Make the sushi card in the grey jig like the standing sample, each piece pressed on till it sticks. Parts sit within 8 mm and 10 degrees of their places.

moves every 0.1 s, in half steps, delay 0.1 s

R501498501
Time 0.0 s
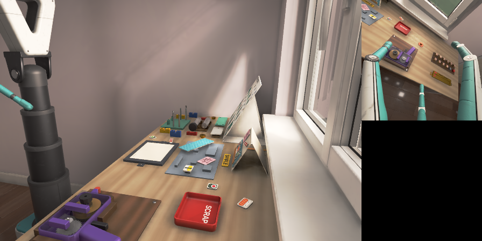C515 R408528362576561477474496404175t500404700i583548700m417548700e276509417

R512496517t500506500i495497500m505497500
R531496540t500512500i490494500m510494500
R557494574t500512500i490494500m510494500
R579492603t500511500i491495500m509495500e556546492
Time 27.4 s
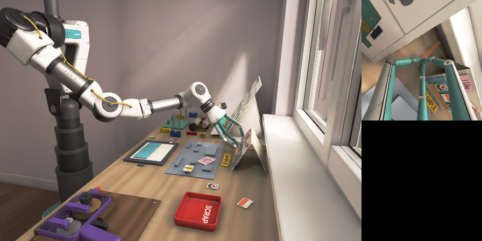C515 R564596493565574483513466407001t500491698i501501696m493508699e432549474

hold
hold
hold
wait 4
R499490501
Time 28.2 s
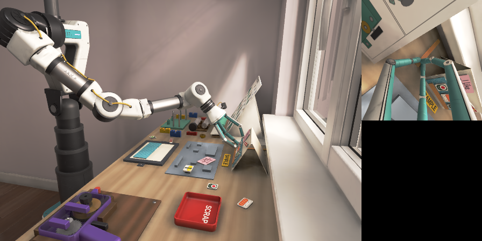C515 R564596493565574483513466407001t500491698i501501696m494508699e432549474

R499478501
R499456501t500506498i498499499m507491496
R499440501t500503499i502502501m500493498e514486485
R499450501t500502499i503503501m499494499e513486482
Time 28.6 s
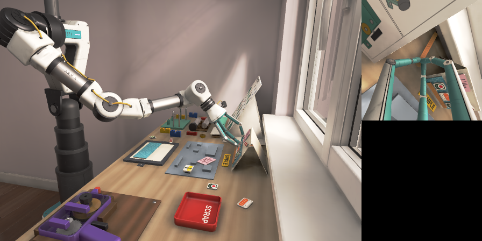C515 R564593493565574482513466407000t500491698i502500696m497508698e432549474

hold
hold
hold
hold
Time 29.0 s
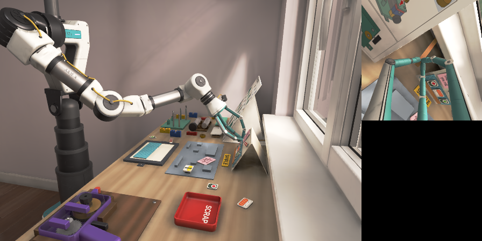C515 R564587493565574483514466407004t500490698i505502697m495507698e434548471

hold
R476492508
R451488515
R413484523
R385480530e434560488
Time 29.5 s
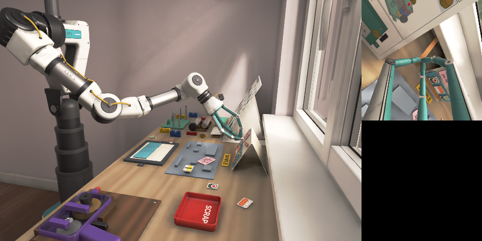C515 R559586494565574483514466407004t500490698i505502697m495507698e432550471

R364476535i499500500e422566490
R353472538t500505499i498499500m504494498e418562495
R350474538t500506498i496499499m505493497e417556502
R360478537499498501500t500507498i495498498m506492497e421548500
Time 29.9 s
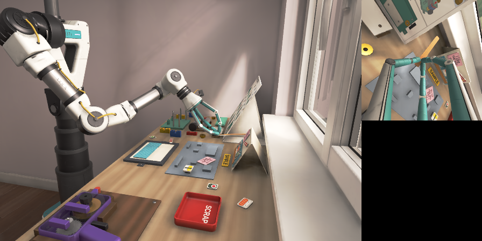C515 R536582500565574483514466407003t500490698i504501697m495507698e419561469

R393484524499482501500t500508497i494498497m508492496e437536477
R431490507499462501500t500509497i494497497m509491495e452526442
R454492493500436503500e459516397
R460492485501416501500e462502364
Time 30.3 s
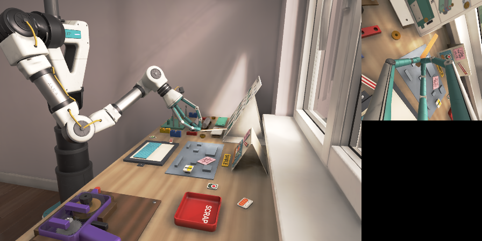C515 R519580504567574492526466410001t500490698i502500696m497508698e406568466

R458490483500402500500e467486341
R457488485500398500500e479466337
R461490486500396500500
R463492487500398500500
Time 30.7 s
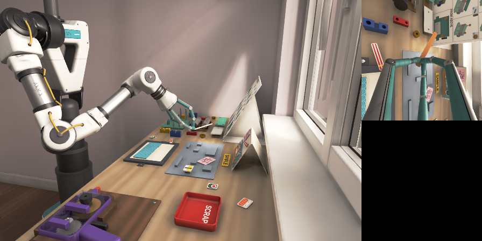C515 R511579504561574528571466438000t500490698i502499695m498508697e401567441

R466494490501396501500
R468494490501396501500
R473494491501396501500
R474492493501398501500
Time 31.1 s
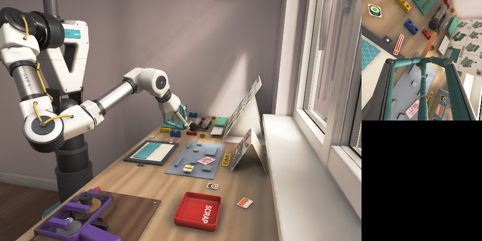C515 R504579503533575558594466491000t500490698i502499695m498508697e404555419

R474492498501398501500
R473494500501396501500
R473496502501396501500
R472496504500396500500
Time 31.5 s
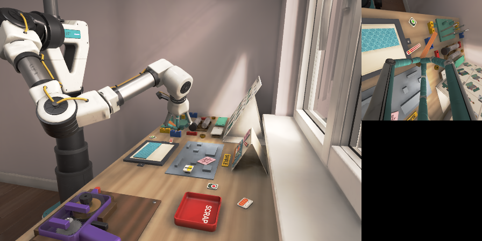C515 R497578503493574567582466546000t500490698i502499695m498508697e418542415

R471498508500396500500
R469498510500396500500e605412569
R468500511500398500500e605390569
R469500510499398499500e599376575
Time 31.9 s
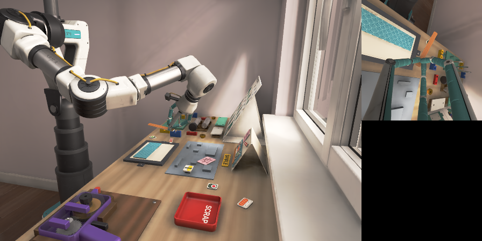C515 R489578503455574551540466585000t500490698i502499695m498508697e436531426

R468502508499398499500e587380591
R465504511499398499500e573390603
R464506510499398499500e559398607
R462506511499398499500e545410607
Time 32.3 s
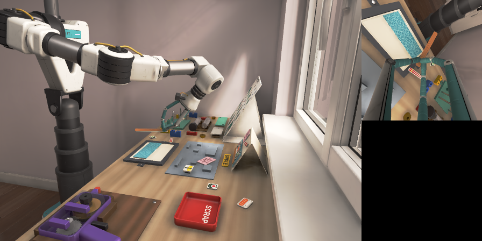C515 R482579502435574516484465592000t500490698i502499695m498508697e451510440

R458508510499398499500e529436595
R457508512499398499500e519448583
R454512512499398499500e511462567
R452514510499398499500t500505499i499501501m501492499e508472553
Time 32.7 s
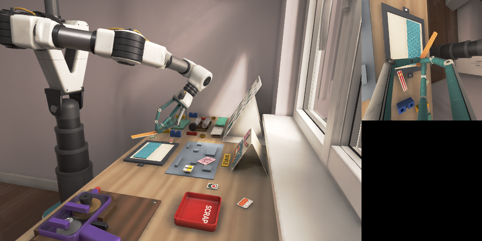C515 R475581501438575475433466566000t500490698i502499695m498508697e458497456

R449516510500398500500t500502500i503503502m498494500e504484539
R448518509500402500500e503488530
R456516506500420500500
R466514504500442500500
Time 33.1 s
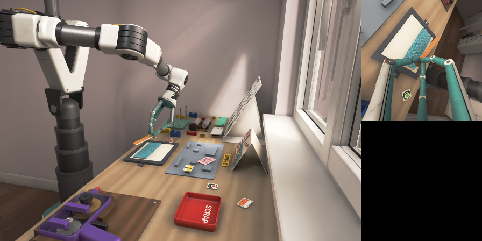C515 R469584501463575444407467516003t500489699i505501697m495507698e459493464

R482508502500468500500
R492504500500486500500
R497500500500496500500
hold
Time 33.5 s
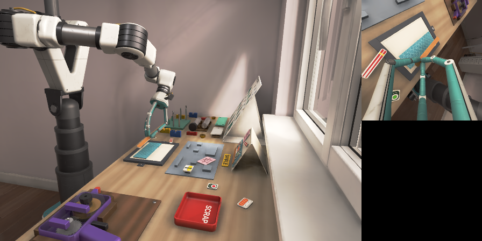C515 R466586500475574438406467497004t500489699i505502697m495507698e459492466

hold
R497510503
R497522503
R497532503
R497532500
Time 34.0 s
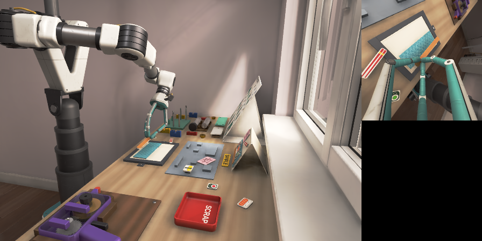C515 R466587500475574438406466497004t500489699i505502697m495507698e459493466

R497528500
R499522501
R499514501
hold
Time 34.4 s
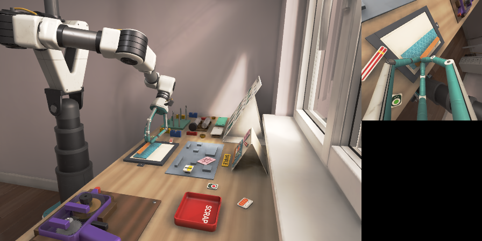C515 R466593500475574438406466498004t500489699i505502697m495507698e458497467

R499504501500500500500t500503499i498500499m503494498
Rt500504499i497499499m505493498
Rt500505498i496498498m506491497
R496502502i496498498
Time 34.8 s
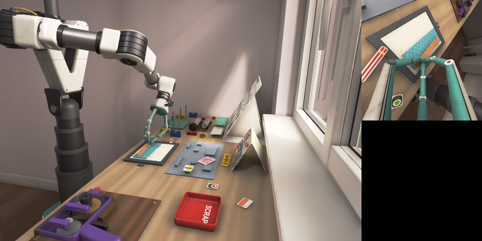C515 R466593500475574438406467498003t500491698i504502697m494509698e458497468

R496496502t500502499i500500499m503493498
R497492500t500496501i507504502m496497500
R497492500t500492502i511507504m492500501
R499492499t500492501i510506503m491501501
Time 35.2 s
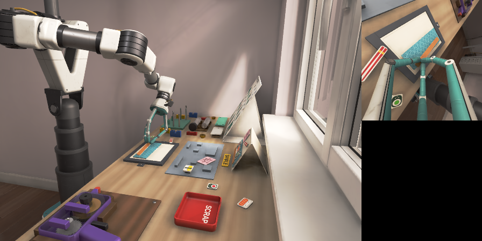C515 R466593500475574438406467498004t500490698i505503697m493507699e458497467

R497492500m494502501
Rt500499500m498501500
R497490500
R497488497
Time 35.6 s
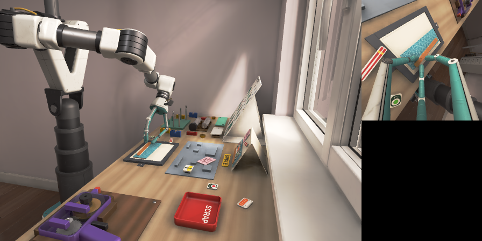C515 R466592500475574438406467498022t500482699i515509700m485508700e458496467

R491488483503494506500
R483492468505486513500e501488466
R476496456506480517500e500488456
R473496453506480517500
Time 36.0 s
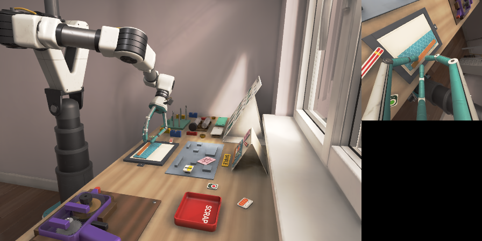C515 R465590498475575438407464494022t500483699i515509700m485508699e459495464

R474496451506480517500
R474498454506480517500
R482506467505486513500
R489514485502492507500
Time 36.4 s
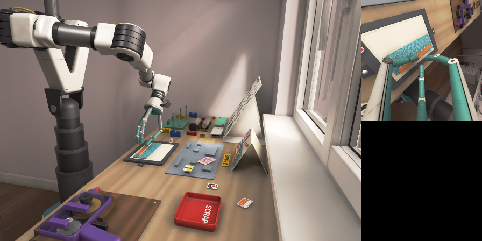C515 R460590489475575438413455481022t500483699i515509700m485508699e458493455

R496520496
R499520501
R496518502
Rt500494502
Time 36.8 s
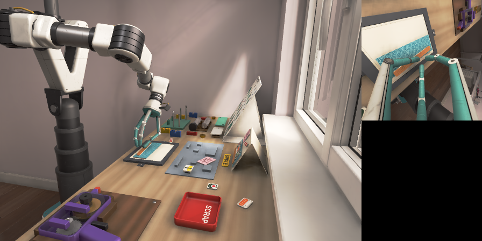C515 R460592487476574438415453478018t500488697i515509700m485508699e458494454

R494498500t500491504
R494482503t500489504
R498464509t500488504e503474500
R502454513t500489503e506456508
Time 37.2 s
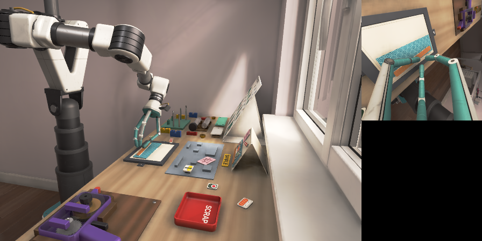C515 R459592487475574438415453478019t500487699i515509700m485508699e458494453

R505460513t500498501e506460514
Rt500504499
Rt500505498
Rt500504499
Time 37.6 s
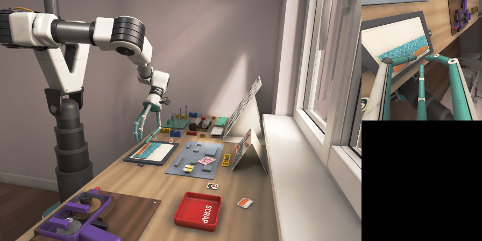C515 R460586488475574438415453478024t500479701i515509700m485508699e459488455

R497498503
R499498504501502499500t500498500i502501500m498501500
R503494506504516487500
R512492508507532474500
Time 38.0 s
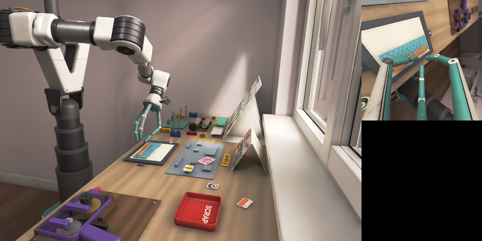C515 R460585489475575438414453478024t500481700i516509700m484509699e459488455

R520488513511554459500
R526486516515572448500
R531486520519586444500e484474428
R533488520521592448500e480478422
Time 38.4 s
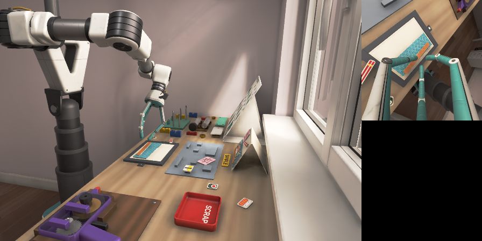C515 R464584492477585452403477506026t500480700i517510700m483509699e458485448

R532490521522596455500e477488422
R531492520523598461500e473498418
R531494520526600466500e471506422
R531496520526602472500
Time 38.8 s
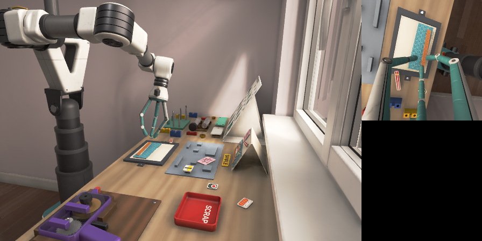C515 R470584497481595477419498558026t500480700i517510700m483509699e454482435

R531496520526602481500
R532498519528604488500
R532500519530604495500
R532502519531604502500e458538434
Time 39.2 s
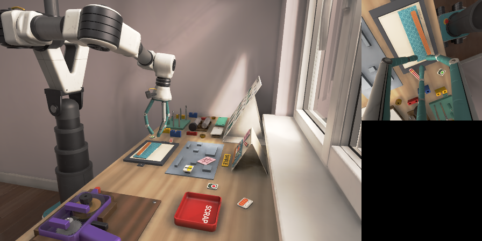C515 R476584502486599503467493594026t500480700i517510700m483509699e448485422

R531504520533602509500
R532506521533602514500
R532508521535600521500
R531510520535598527500e454556455
